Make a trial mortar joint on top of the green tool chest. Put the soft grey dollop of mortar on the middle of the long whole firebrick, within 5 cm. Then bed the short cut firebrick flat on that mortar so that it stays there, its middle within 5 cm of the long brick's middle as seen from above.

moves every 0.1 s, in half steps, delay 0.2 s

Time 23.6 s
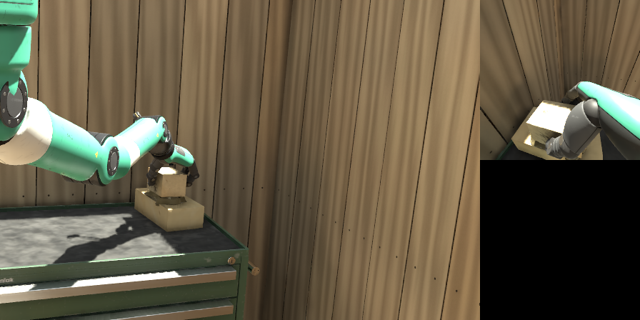C512 R459615699471583548584498553070t528514653i530605654m506604654

R496500499t499498500i500502500m500502500
R498496499t498493500i500505500m500505500
Rt496488500i499511500m500512500
Rt496484500i499512500m500515500
Rt496487500i500509500
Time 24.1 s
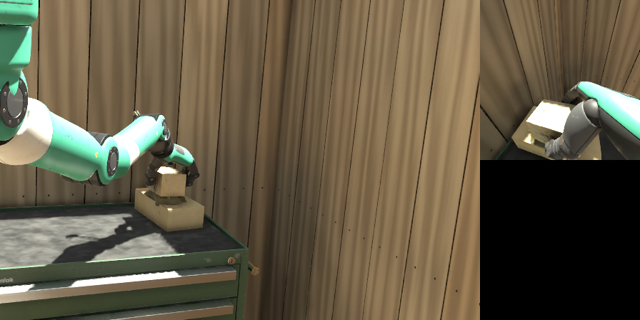C512 R459614699471584547584499553080t527509653i530610654m506609654

Ri500504500m500505500
Rt498498500
R501496498t499498500i500502500m500502500
R501478496t499493499i500506500m500507500
R505456493i500505500
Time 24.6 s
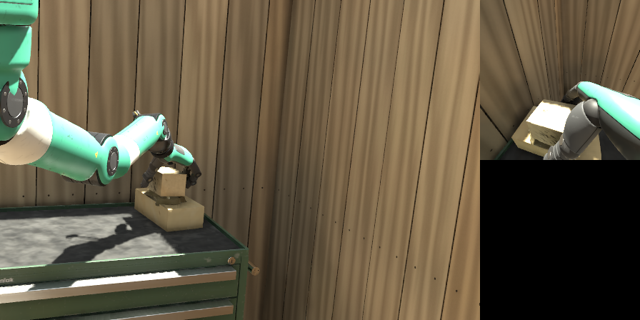C512 R459614699471584547584499554107t522494653i530622654m506622654

R507434488t500496499i500503500
R506424481
R498422467
R491424453
R483432441
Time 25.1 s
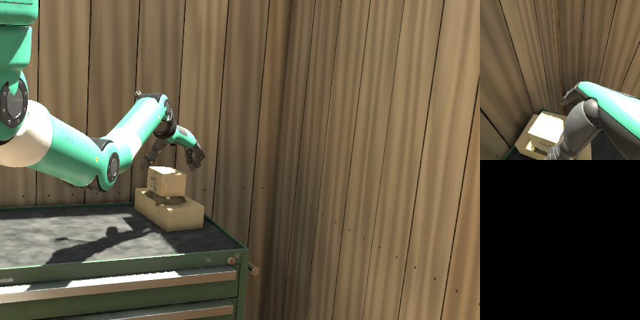C512 R460599695472583547585499553119t521488652i530627654m506628654

R479444440
R481460449
R486472464
R492486482
R496496494
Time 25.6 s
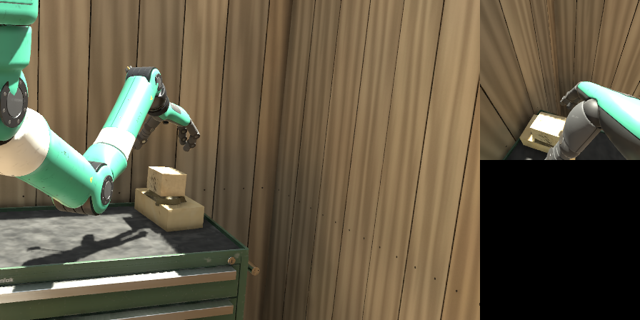C512 R456583680472583548585498553119t521487652i530627654m506629654

hold
hold
hold
hold
hold
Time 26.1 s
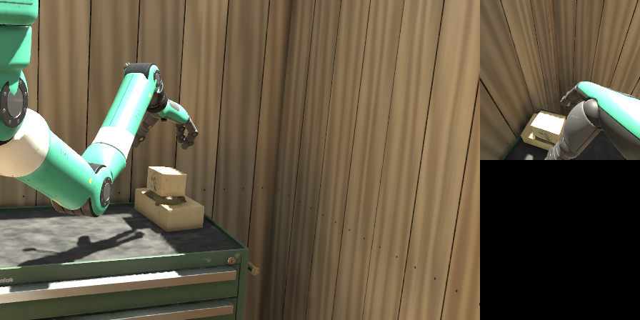C512 R455582679471584547585499553119t521487652i530627654m506629654

hold
hold
hold
hold
hold
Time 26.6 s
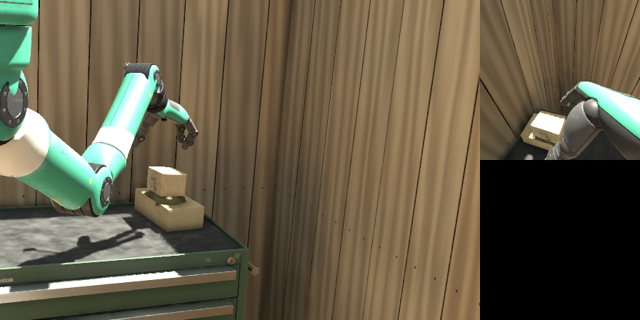C512 R455582679471584547585499553119t521487652i530627654m506629654

done
